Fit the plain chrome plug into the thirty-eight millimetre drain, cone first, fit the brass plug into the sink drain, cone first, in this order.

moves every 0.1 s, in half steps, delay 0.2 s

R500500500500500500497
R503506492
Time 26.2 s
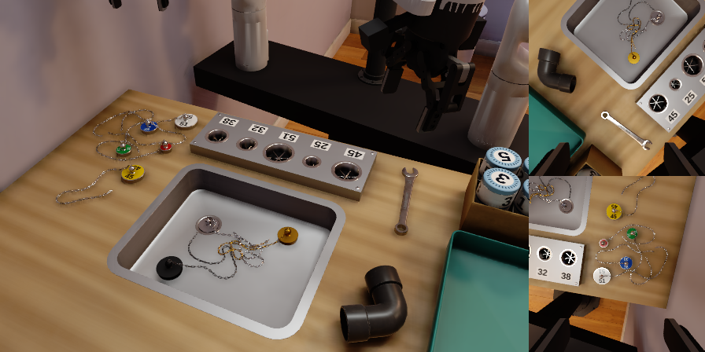C543 R443580449502600494403503524085e469485527 L547586374488599500469496595085e617487422

R510518479500502500489
R520532460503504500500
R527544445503506500481
R532552433501508501500
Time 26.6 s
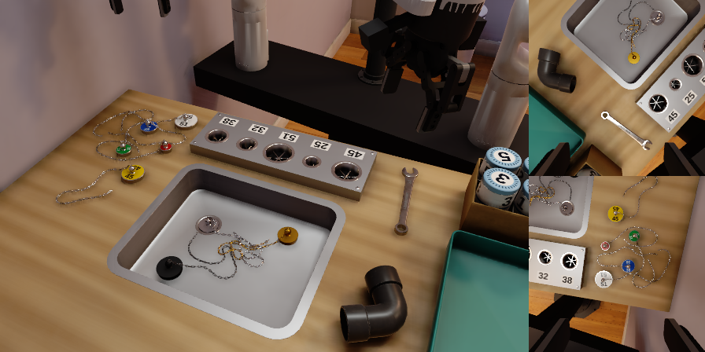C543 R445584445502600495403503526082e467486522 L547586374488599500469497595085e617487422

R532556433501508501489
R535556428500508500500
R534558426500508500491
R534558429501508501500
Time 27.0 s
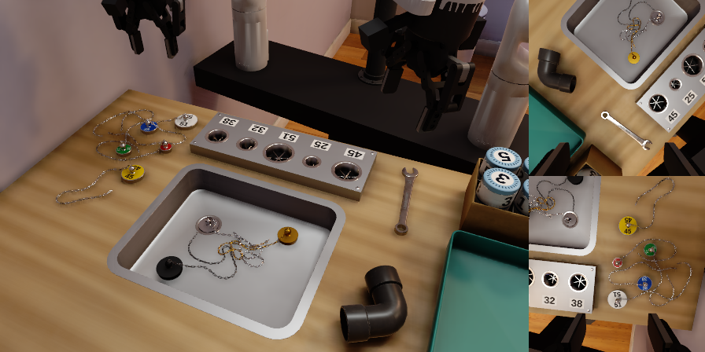C543 R452595431501600496405503531059e463490511 L547586374488599500469497595085e617487422

R534558429501508501491
R534558429501508501500
R532558428501508501490
R534556426500508500500
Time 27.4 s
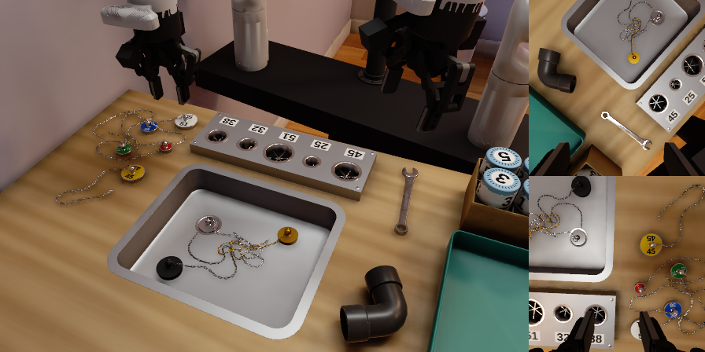C543 R459608415501600498407502537044e461498493 L547586374488599499469497595085e617487422

R535556428500508500491
R532558431501508501500
R532562431501506501495
R528568441500506500500
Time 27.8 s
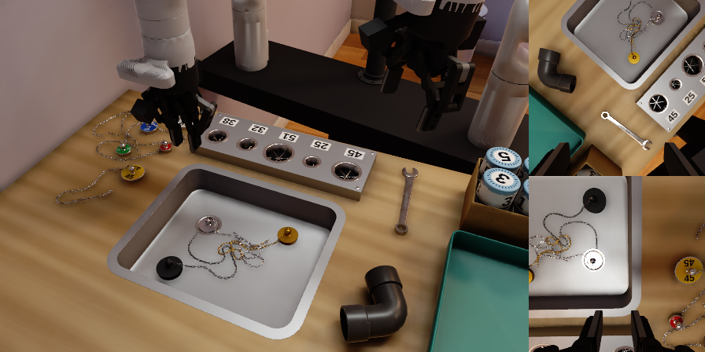C543 R467621399501600499410501543027e463510475 L547586374488599499469497595085e617487422

R523570455499506501500
R513562470
R506548486
R499528496
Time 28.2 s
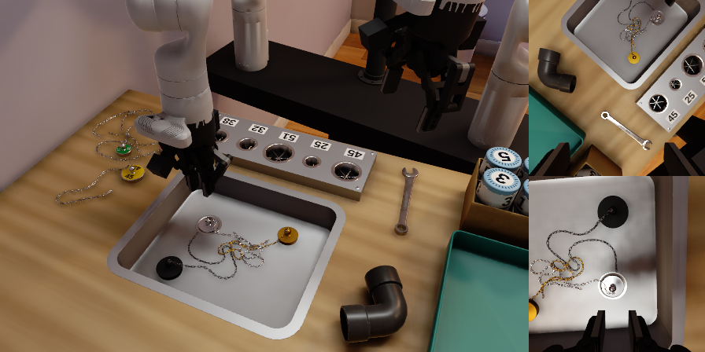C543 R472636387500600501412500547023e467524460 L547586374488599500469497595085e617487422

R500512500
R500502500500500500500
R499498501
hold
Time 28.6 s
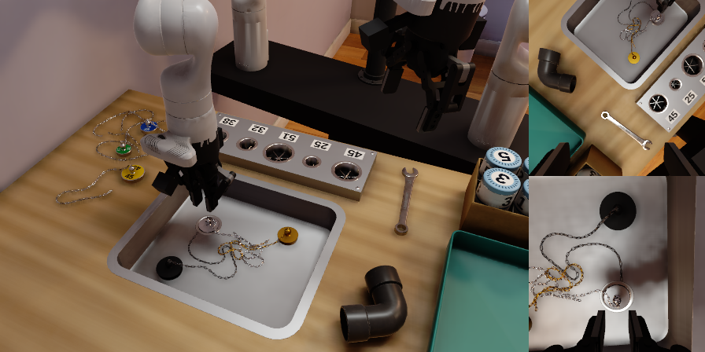C543 R473641386500600500412500547023e468528457 L547586374488599500469497595085e617487422

R499508501
R500522500
R500534503
R501538501
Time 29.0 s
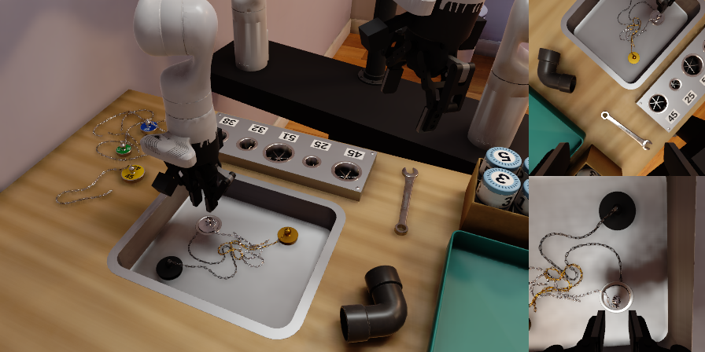C543 R472642386500600500412500547023e467528457 L547586374488599500469497595085e617487422

R501532499
R501530501
R500522500
R500518500
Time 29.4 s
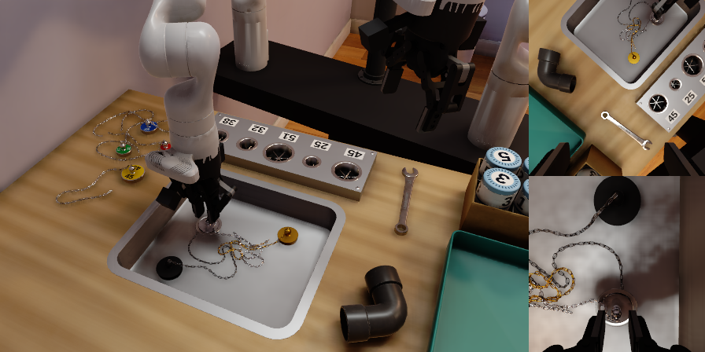C543 R473650386500600500412500547023e467531455 L547586374488599500469496595085e617487422

R500514500
hold
hold
R500502500500500500477
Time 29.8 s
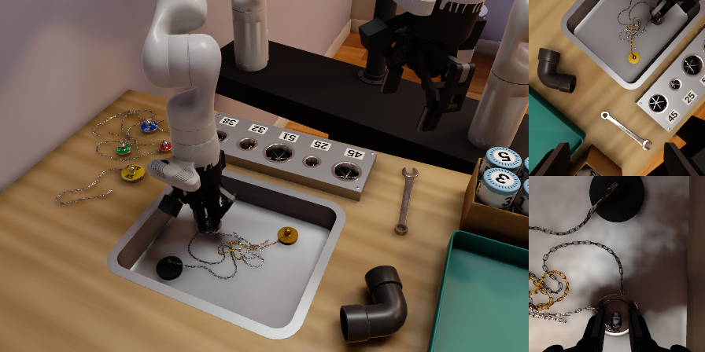C543 R473653386500600500412500547023e467533454 L547586374488599500469496595085e617487422

R500502500
hold
hold
hold
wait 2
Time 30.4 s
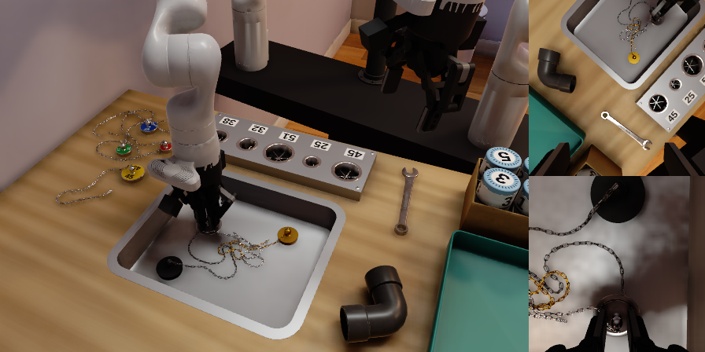C543 R473653386500600500412500547011e467533454 L547586374488599500469497595085e617487422

hold
R500492500
R500480500
R500462500e494484511
R500454500
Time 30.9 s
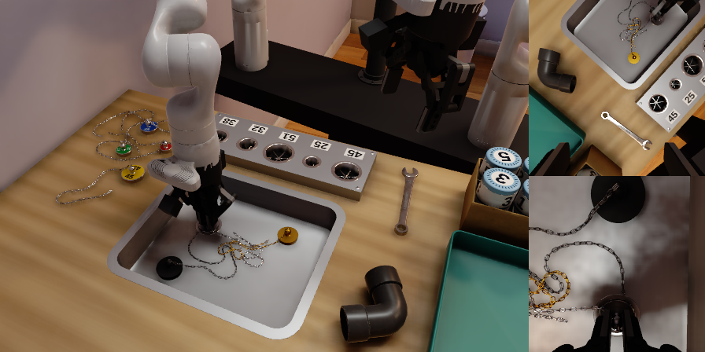C543 R473652387500600500412500547011e467532454 L547586374488599500469496595085e617487422

R497458500
R499466499
R500482500
hold
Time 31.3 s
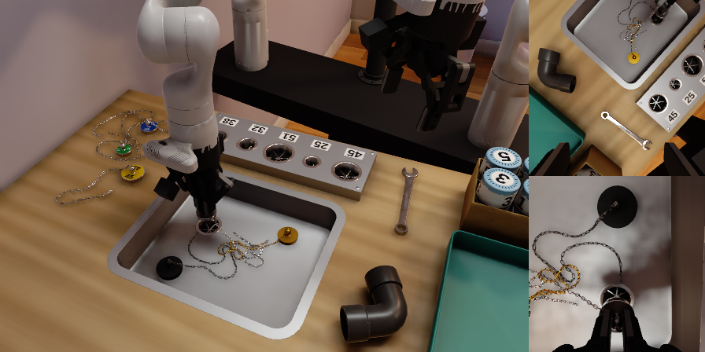C543 R473644386500600500412500547011e467529457 L547586374488599500469496595085e617487422

R501498499
hold
R500500500
R500498503
R500484511
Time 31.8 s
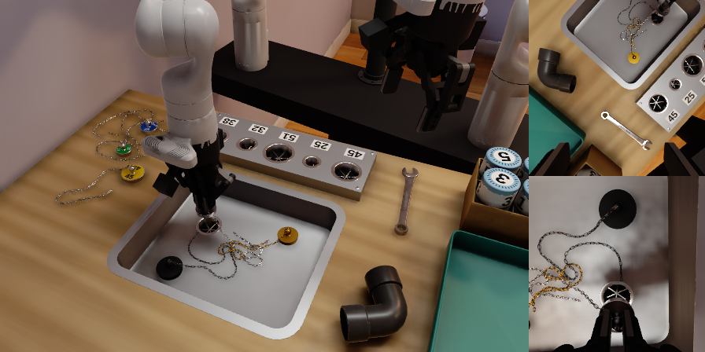C543 R473642386500600500412500547011e467528457 L547586374488599500469496595085e617487422

R500464520500498500500
R502446535500496500500
R503440554500496500500
R503442568500496500500
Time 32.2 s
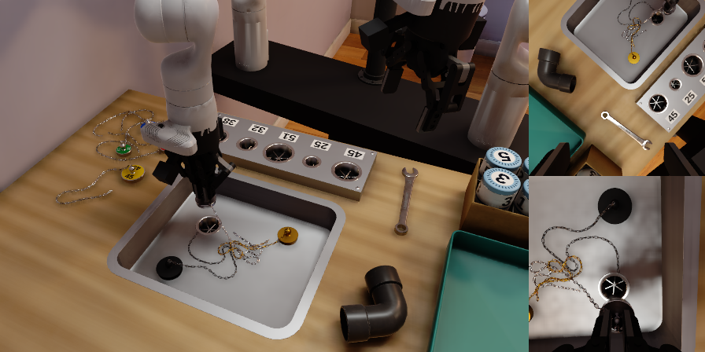C543 R473637390500600500411500546011e467524460 L547586374488599500469496595085e617487422

R503452579501494499500
R503470588
R503482591501496499500
R504492589500496500500
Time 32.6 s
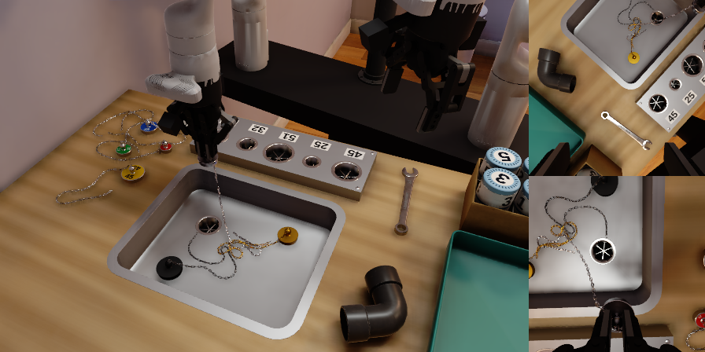C543 R473625406500600500410500543011e467510473 L547586374488599500469496595085e617487422

R504496583500496500500
R503498568503496500500
R502500547
R500500523
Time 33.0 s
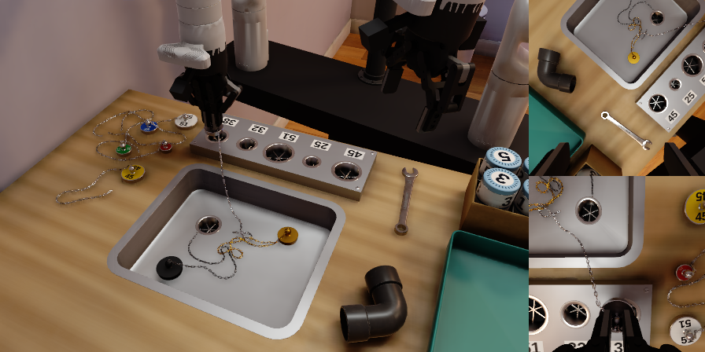C543 R475624425500600499408500540011e467499488 L547586374488599500469496595085e617487422

hold
hold
hold
hold
